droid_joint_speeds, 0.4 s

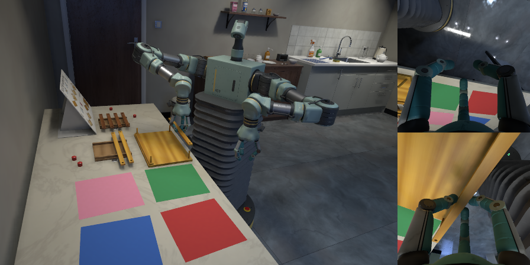R joints 106 26 -116 132 111 -78 -24, 345 -97 97, 0 0 -100, -86 51 0, 22, tips 0 -22 147, 13 11 145, -14 11 145. L joints 87 64 -88 128 124 -109 24, 380 297 117, 0 0 -100, -26 97 0, 42, tips 0 29 147, 25 -15 147, -25 -14 147. Torso joints 340. Base. Camera 1347 702 693, -75 -51 -43, -59 80 9

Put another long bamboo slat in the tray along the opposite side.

[-0.16, -0.02, -0.06, -0.03, -0.20, 0.01, 0.03, 0.84, 0.000, -0.005, 0.000, 0.009, 0.003, 0.001, -0.005, 0.001, 0.003, 0.00, 0.00, 0.00, 0.00, 0.00, 0.00, 0.00, 0.71, 0.000, 0.000, 0.000, 0.000, 0.000, 0.000, 0.000, 0.000, 0.000, 0.000, 0.000, 0.000, 0.000]
